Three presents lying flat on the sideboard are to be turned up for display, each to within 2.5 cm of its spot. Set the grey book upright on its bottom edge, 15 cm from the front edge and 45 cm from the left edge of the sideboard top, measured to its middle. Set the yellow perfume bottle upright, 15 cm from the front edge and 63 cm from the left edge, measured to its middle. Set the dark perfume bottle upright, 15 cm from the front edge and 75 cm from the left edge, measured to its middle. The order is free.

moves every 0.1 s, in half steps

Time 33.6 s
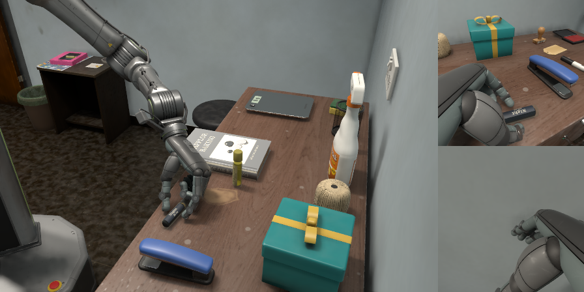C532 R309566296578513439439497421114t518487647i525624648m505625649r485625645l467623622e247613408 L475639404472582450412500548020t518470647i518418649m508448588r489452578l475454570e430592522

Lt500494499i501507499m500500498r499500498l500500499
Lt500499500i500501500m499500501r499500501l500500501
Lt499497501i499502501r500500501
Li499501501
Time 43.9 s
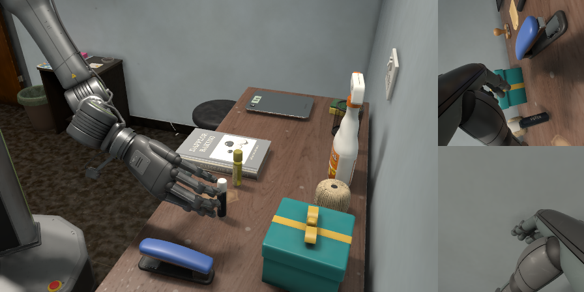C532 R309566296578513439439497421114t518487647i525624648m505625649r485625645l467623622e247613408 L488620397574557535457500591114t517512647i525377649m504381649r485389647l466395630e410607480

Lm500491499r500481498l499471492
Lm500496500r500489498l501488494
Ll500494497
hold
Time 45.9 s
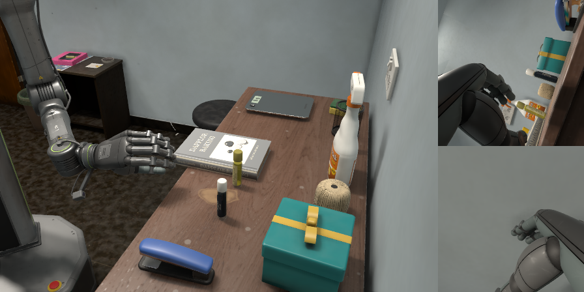C532 R309566296578513439439497421114t518487647i525624648m505625649r485625645l467623622e247613408 L465629433591535522459574553060t518482648i525405649m505404649r485403644l467398630e366617511

L465530587462494472500l500502500
L466532586464494471500
L470532584462496470500
L474532583462496470500
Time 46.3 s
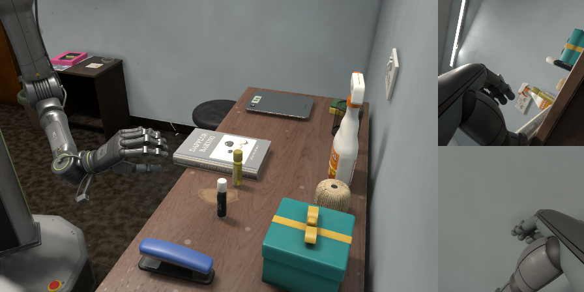C532 R308566296578513439439497421114t518487647i525624648m505625649r485625645l467623622e247613408 L460633446595525518470588537062t518484648i525404649m505404649r485403644l467401630e360616518

L482530582461496471500
L489528580461496471500
L497526581464498471500
L506522581465498470500
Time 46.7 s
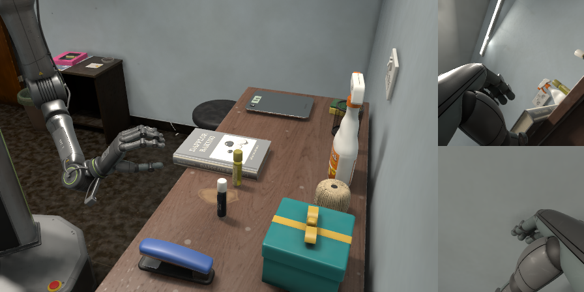C532 R309566296578513439439497421114t518487647i525624648m505625649r485625645l467623622e247613408 L457638460598510514488598513063t518484648i525404649m505404649r485403644l467401630e363616520

L526516575471498473500
L550510563476498478500
L570504546485496487500
L580500531
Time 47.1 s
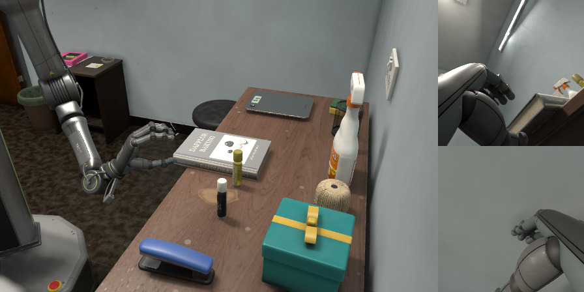C532 R309566296578513439439497421114t518487647i525624648m505625649r485625645l467623622e247613408 L465640470599500514500600500063t518484648i525404649m505404649r485403644l467401630e373616519

L577498520t500497500i500504500m500503500r500503500l500504500
L566496514500498500500t500495500i500505500m500505500r500505500l500505500
L554496509i500505500m500505500r500505500l500505500
L539498509t500501500i500501500m500501500r500504500l500503500
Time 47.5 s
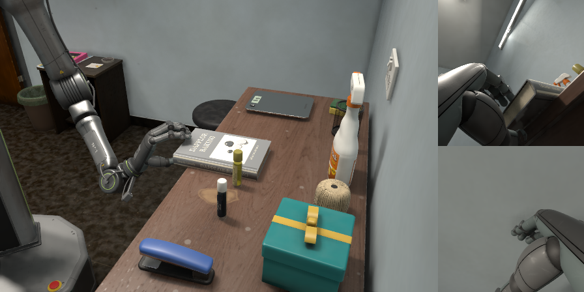C532 R309566296578513439439497421114t518487647i525624648m505625649r485625645l467623622e247613408 L476640473599500514501600500053t518480648i525409649m505409649r486408645l467407630e383615518

L527498505t500496500i500503500m500501500
L514498503t500499500i500502500m500501500
Lm500501500
Lt500492499i500504499m500503500
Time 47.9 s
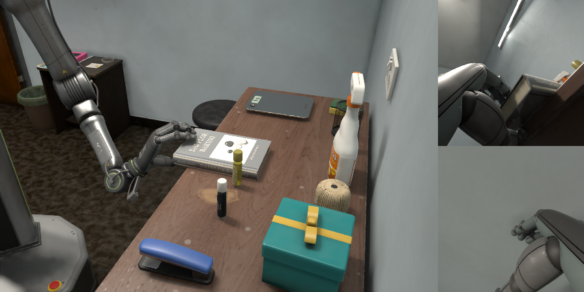C532 R309566296578513439439497421114t518487647i525624648m505625649r485625645l467623622e247613408 L479640473599500515500600500051t518479648i525411649m505409649r486410645l467407630e386614518

Lt500499500i500499500m500502500
Li500499500m500501500
Lt500500501i500501500m500501500r500501500l500502500
Lt500496500i500505500m500505500r500505500l500506500
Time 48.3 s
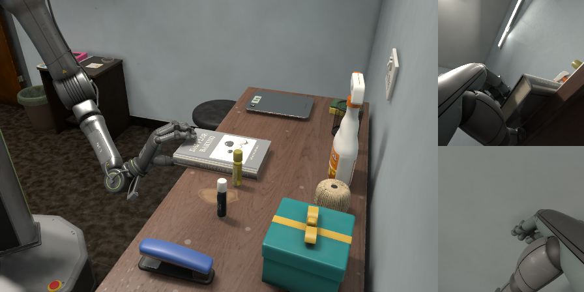C532 R309566296578513439439497421114t518487647i525624648m505625649r485625645l467623622e247613408 L479640473599500515500600500046t518476648i525413649m505412649r486411645l467409630e386614518

Lt500495500
Lt500495500i500505500m500505500r500505500l500505500
Lt500495500i500505500m500505500r500505500l500505500
Lt500495500i500505500m500505500r500505500l500505500
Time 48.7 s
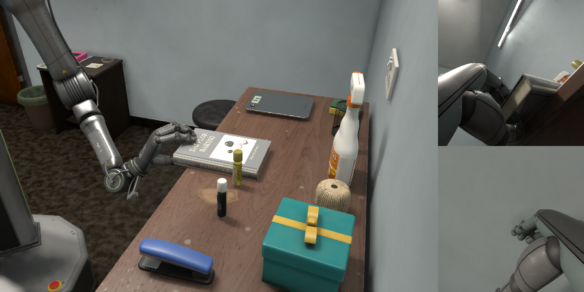C532 R309566296578513439439497421114t518487647i525624648m505625649r485625645l467623622e247613408 L479640473599500515500600500034t518470648i525419649m505418649r486417645l467415630e386614518

Lt500495500i500505500m500505500r500505500l500505500
Lt500495500i500505500m500505500r500505500l500505500
Lt500492498i500504499m500502499r500506500l500505500
Lt502474491i499513496m500506497r500503499
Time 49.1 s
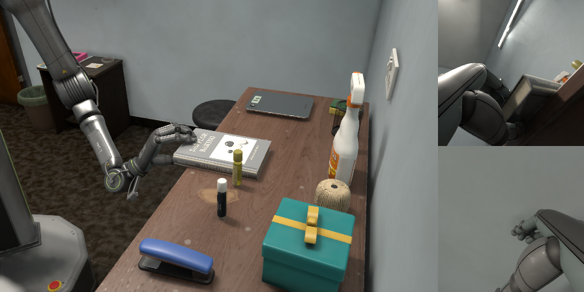C532 R309566296578513439439497421114t518487647i525624648m505625649r485625645l467623622e247613408 L479640473599500515500600500029t518468649i525422650m505422649r485422645l467422630e386614518

Lt505458482i499521492m500510495r500506498
Lt505455479i499524491m500512495r500507498
Lt505455479i499525490m501513495r500506498
Lr501507498l501502500
hold
Ll500501500
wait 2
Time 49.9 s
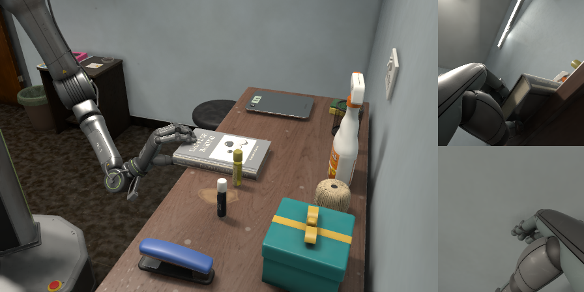C532 R309566296578513439439497421114t518487647i525624648m505625649r485625645l467623622e247613408 L479640473599500515500600500025t518465648i524422649m505422649r485422645l467425630e386614518

L499490501500500503500
L500480500501500507500
L501464499504500513500
L504450499505500520500
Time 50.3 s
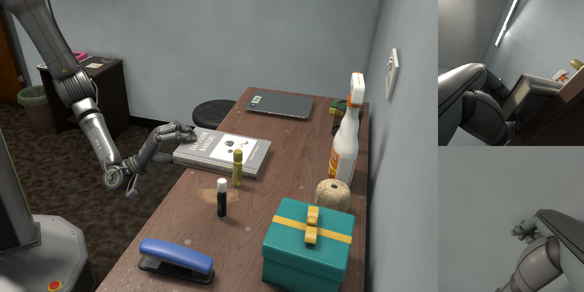C532 R309566296578514439439497421114t518487647i525624648m505625649r485625645l467623622e247613408 L479639473599503515497600501025t518466648i524423649m505422648r486422645l467425630e384614521

L507434499509500527500
L513422496512500533500
L517412492513500537500
L523408489513500540500
